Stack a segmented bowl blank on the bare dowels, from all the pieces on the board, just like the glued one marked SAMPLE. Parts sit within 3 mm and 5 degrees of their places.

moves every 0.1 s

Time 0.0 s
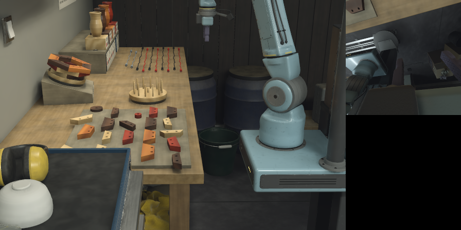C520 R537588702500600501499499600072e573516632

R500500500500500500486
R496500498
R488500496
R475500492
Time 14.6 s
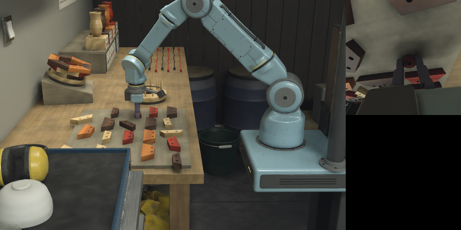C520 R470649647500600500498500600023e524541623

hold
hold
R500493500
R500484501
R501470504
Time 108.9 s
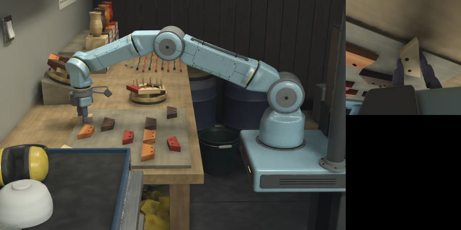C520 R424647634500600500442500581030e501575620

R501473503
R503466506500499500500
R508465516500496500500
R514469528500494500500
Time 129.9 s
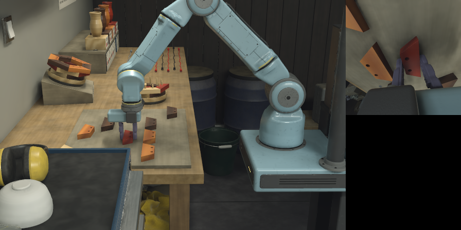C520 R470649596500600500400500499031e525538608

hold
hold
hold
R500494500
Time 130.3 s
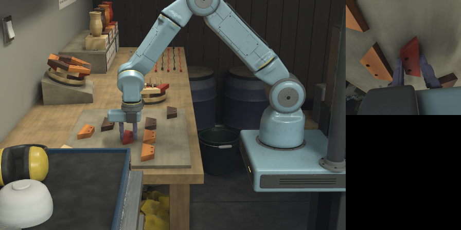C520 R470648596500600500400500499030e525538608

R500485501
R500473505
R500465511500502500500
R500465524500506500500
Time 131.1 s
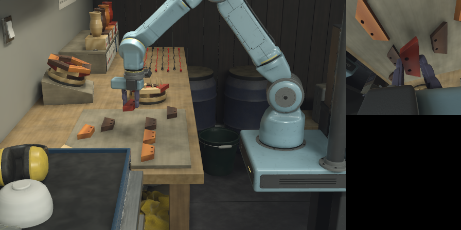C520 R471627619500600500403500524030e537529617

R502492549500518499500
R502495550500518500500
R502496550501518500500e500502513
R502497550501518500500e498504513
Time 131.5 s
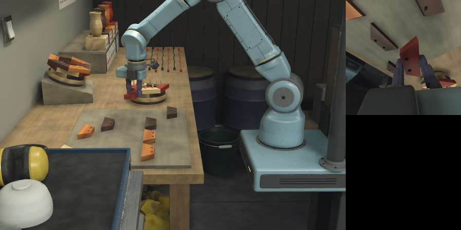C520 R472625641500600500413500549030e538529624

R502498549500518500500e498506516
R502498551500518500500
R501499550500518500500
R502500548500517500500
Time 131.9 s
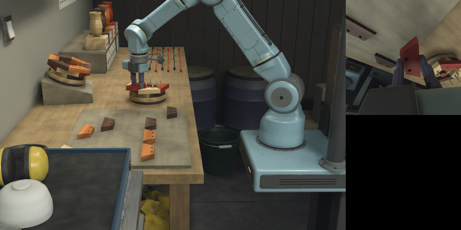C520 R473624661500600500427500569030e537532632

R502500550500517500500
R502500550500518500500
R501501550500518500500
R502501550501518500500
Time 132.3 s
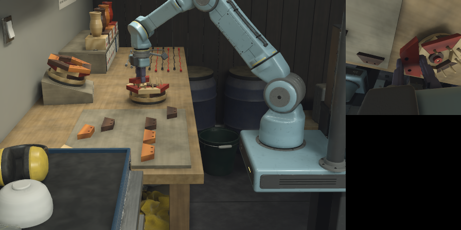C520 R473625685500600499451501587030e534538641

R502501549501518500500
R502502549500518500500
R502503550500517500500
R502503551500515500500
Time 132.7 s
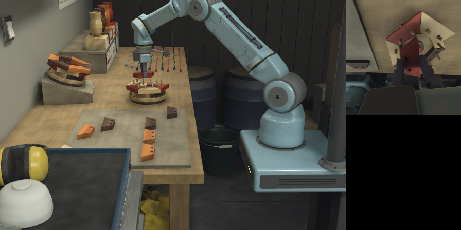C520 R474625707500600499476501597030e530547652

R502503549500512500500
R501504543500509500500
R501505534
R501505523501501500500
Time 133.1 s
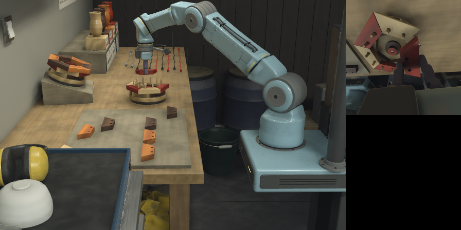C520 R475627724501600499486501599030e528559664

R501506514
hold
R500501501
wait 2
R500501500
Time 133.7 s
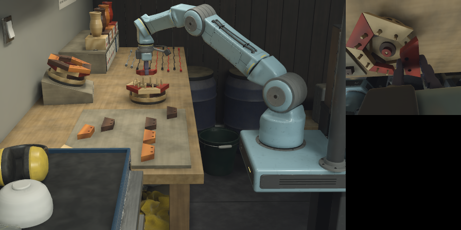C520 R475628726501600500486500599030e528562666

R500504500
R499506500
R499506500
R500505500
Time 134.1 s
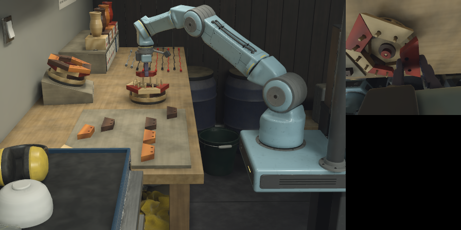C520 R475630726501600500486500599030e527563667

R500505500
R500505501
R500505500
R500505500
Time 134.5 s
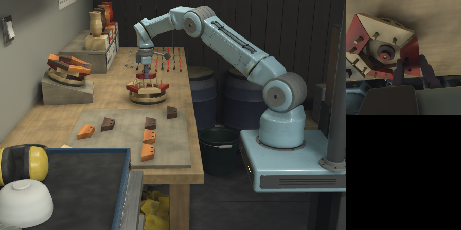C520 R475633727501600500486500599030e527564667

R500506500
R500506500
R500506500
R500506500
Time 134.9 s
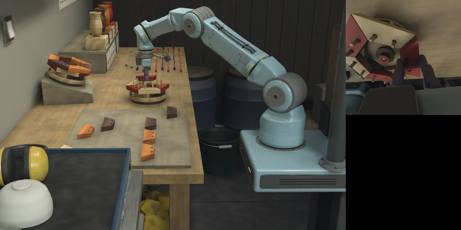C520 R475635727501600500486500599030e527565667

R500506500
R500505500
R500505500
R500505500
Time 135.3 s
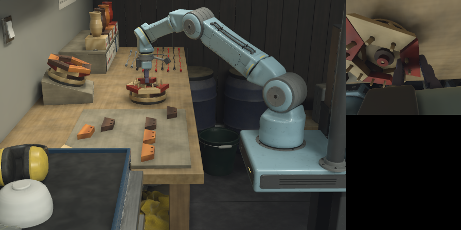C520 R475638727501600500486500599030e527566667

R500505500
R500504500
hold
hold
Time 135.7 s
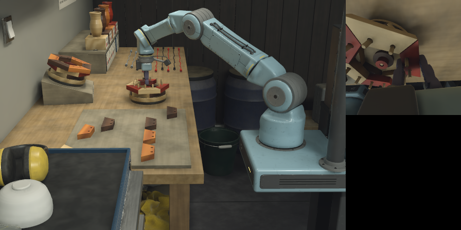C520 R475639727500600500486500599030e526566668

R500500500500500500510
R500500500500500500508
hold
hold
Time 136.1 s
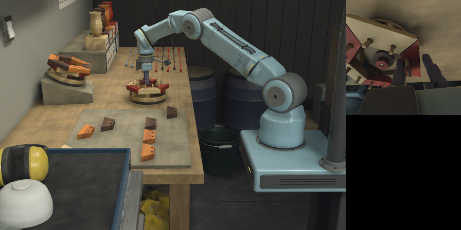C520 R475639726500600500486500599038e526566668

hold
hold
R500492500
R500484498
R500477497
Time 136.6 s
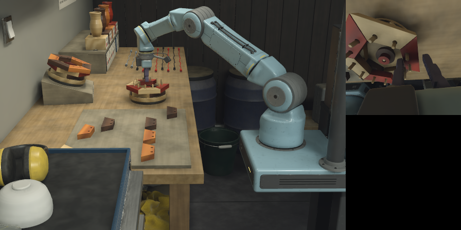C520 R475635726500600500486500599038e527564667

R498476494500501500503
R493480481
R489487466500501500500
R485492456500503500500
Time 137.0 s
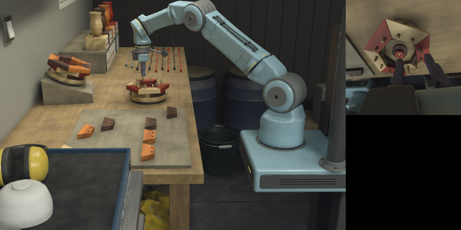C520 R471627716500600500488500599041e527557661

R484494451500506500500
R482496448500507500500
R483497449500508500500e491485465
R483498449500508499500
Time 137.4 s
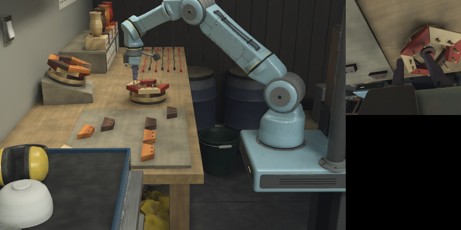C520 R464625693500600500500500600041e525549646

R483498448500508499500
R483499449500509500500
R483499450500509500500
R482499448500508500500
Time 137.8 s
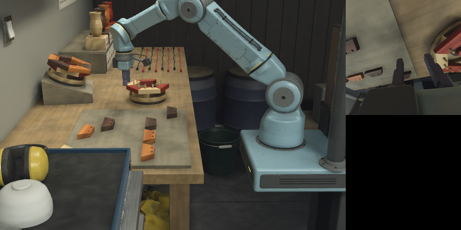C520 R457625673500600500512500599041e522545632

R483499448500508500500
R483499448500509500500
R483500449499509500500
R483501449499508500500
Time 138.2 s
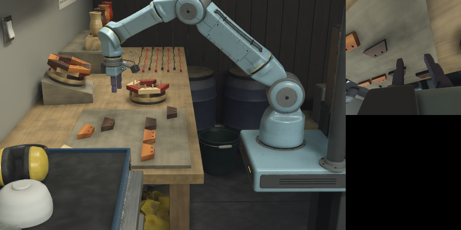C520 R449625648500600500526500597041e520545619

R483500449500508500500
R482500448500509500500
R482501449500509500500
R482502448500508500500
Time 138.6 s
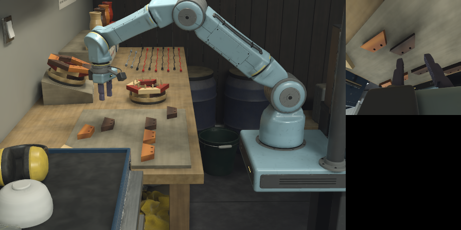C520 R441625625500600500539500592041e517547607

R483502449500508500500
R483502448500509500500
R483503450500509500500
R483504449500508500500
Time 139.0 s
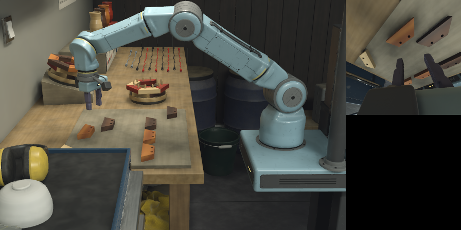C520 R434626603500600500551500586041e513553595

R482505449500508500500
R482506449500508500500
R483508450500508500500
R483511450499507500500
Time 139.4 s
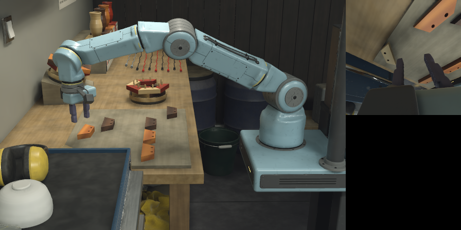C520 R427629580500600501561499580041e508565584

R484514452499505500500
R486517461500503500500
R490518471
R494516483499501501500
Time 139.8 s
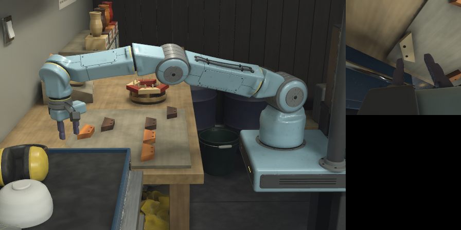C520 R422636564500600501564499577041e502582579

R497512493
R499506498
hold
hold
hold
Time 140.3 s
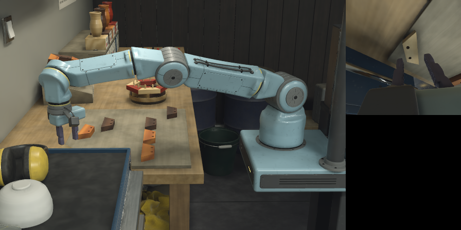C520 R421639563500600500564500577041e502584578

R500504501
R501508501
R501512501
R501514501
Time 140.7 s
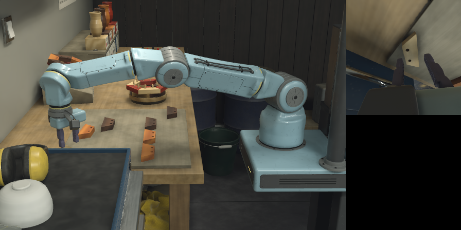C520 R421642564499600500564500577041e502584578

R501514500
R500513500
R500510501
R501508502500500499460
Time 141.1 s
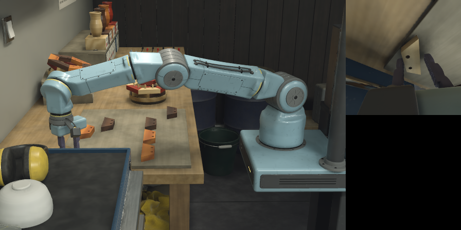C520 R422647564500600500564500577041e502585577

R501505501
hold
R500501500
hold
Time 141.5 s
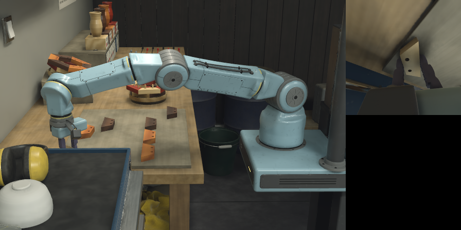C520 R422648564500600500564500577030e502586577

hold
R500494500
R500486500
R502473504
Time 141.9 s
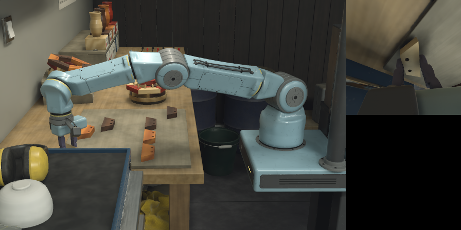C520 R422646564500600500564500577030e502585577

R504467510
R509468523500501500500
R515474536e516457507
R519479544500501500500e518457510
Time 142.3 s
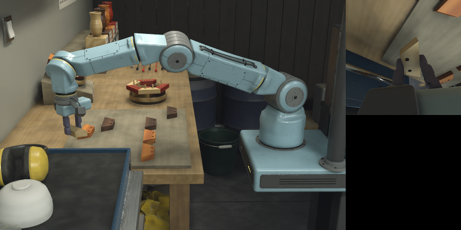C520 R426633574500600500565500576030e507570580

R519485545500502500500
R520489547
R520491548500502499500
R520493548500503499500
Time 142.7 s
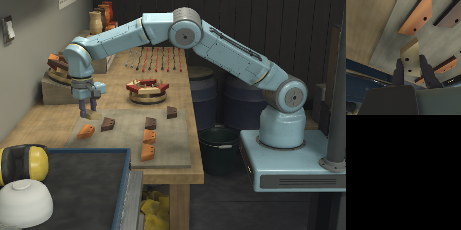C520 R433628592500600499566501575030e513556588

R520495549501503500500
R520495548501502500500
R520496547500502500500
R520498549500502500500
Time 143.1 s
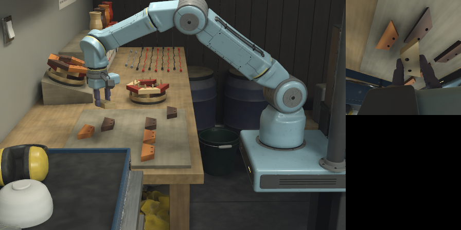C520 R443625616500600500569500572030e518547597

R520498550500503500500
R520498549
R520499548500502499500
R520499549500503499500
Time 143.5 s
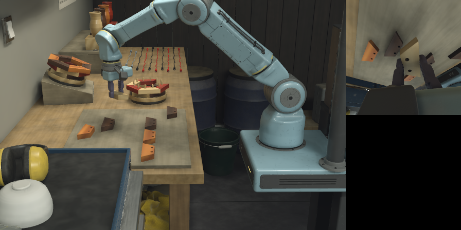C520 R451625637500600499572500570030e521543607

R519500548500502500500
R520500548500502500500
R520500549500502500500
R520500548500502500500
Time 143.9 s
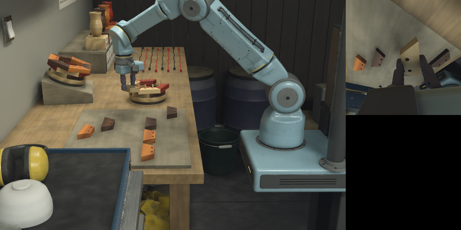C520 R460625659500600499574500567030e523541618

R520500548500503500500
R519500548500503500500
R519501549500502500500
R520501549500502500500
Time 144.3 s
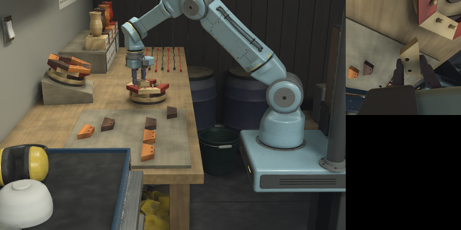C520 R468625680500600499577501564030e525542630

R520501548500502500500
R520502548500502500500
R520502548500502500500e502511527
R520502548500502500500
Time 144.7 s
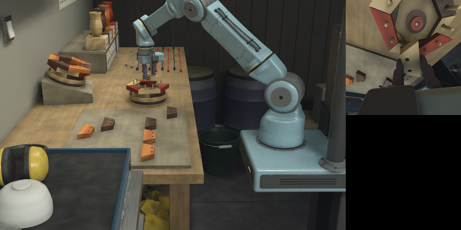C520 R477625701500600498578501562030e526546643

R519504546
R516504539
R512505531501501500500
R508505521
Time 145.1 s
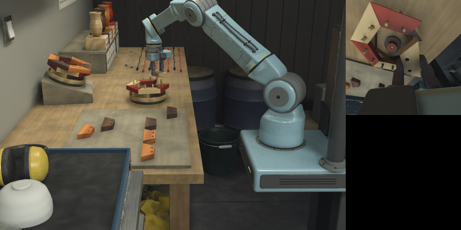C520 R484627717500600498579501561030e527552654

R505505513
R502502505
hold
R500500500
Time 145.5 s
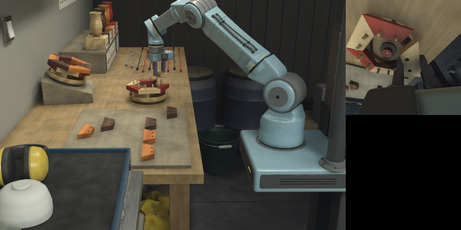C520 R485629722501600499580500561030e528553657

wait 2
R501502500
R501505501
R501506501500499499500
R500506500
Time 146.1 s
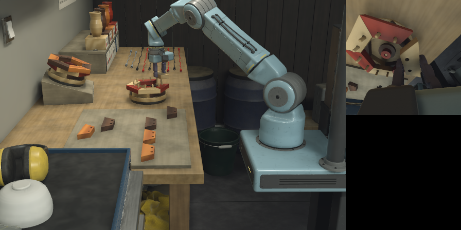C520 R486630723501600499579500561030e527554657

R500505500500500500500
R500505500
R500505500
R500506500
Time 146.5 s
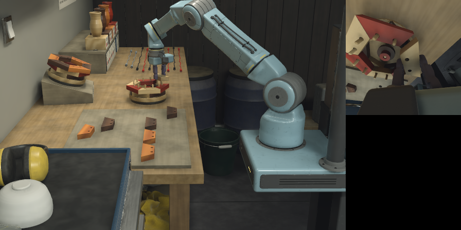C520 R486633722501600499579500561030e527555658

R500506500
R500506500
R500505500
R500505500
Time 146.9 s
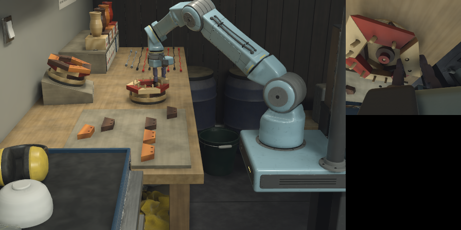C520 R486635722501600499579500561030e526556658

R500505500
R500506500
R500506500
R500506500
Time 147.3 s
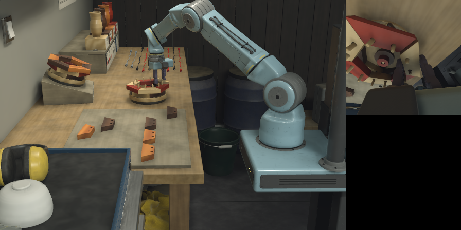C520 R486638722501600499579500561030e526557658

R500505500
R500504500
hold
R500500500
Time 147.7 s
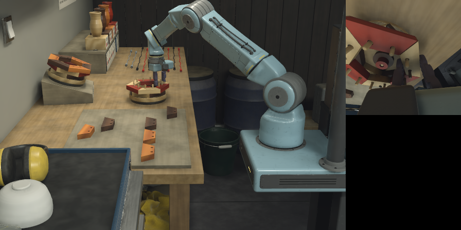C520 R486639723501600499579500561030e525558659

hold
R500500500500500500510
R500500500500500500508
hold
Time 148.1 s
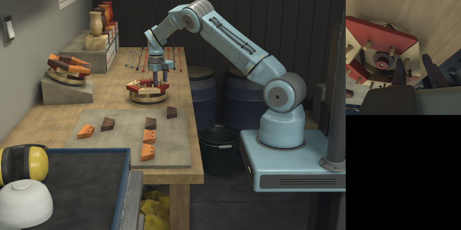C520 R486639723501600499579500561040e525558659

hold
hold
hold
R499493499
R499485499
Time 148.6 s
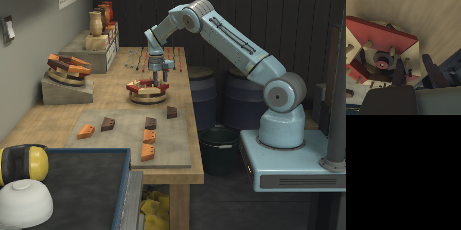C520 R486638722501600499579500561038e526557658

R499478499
R500475497500501500510
R502478487500502500500
R504483474500504500500
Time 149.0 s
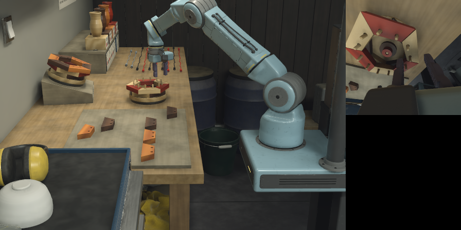C520 R486629721501600499580500560041e528552655

R506489461500509500500
R508492452500513500500
R509495449500515500500
R508498449500516500500
